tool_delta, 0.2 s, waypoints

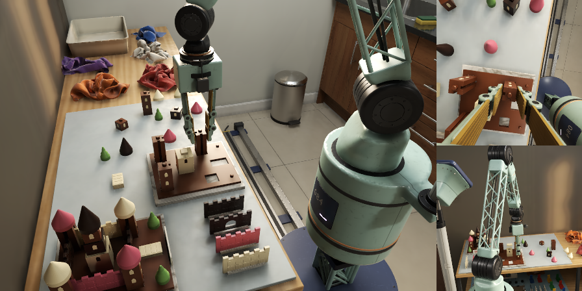R -55 573 834, 0 100 0, 96 0 28, 39. Base. Camera 1454, 0 60 80, 100 0 0

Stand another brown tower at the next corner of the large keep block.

R500500500500500500506
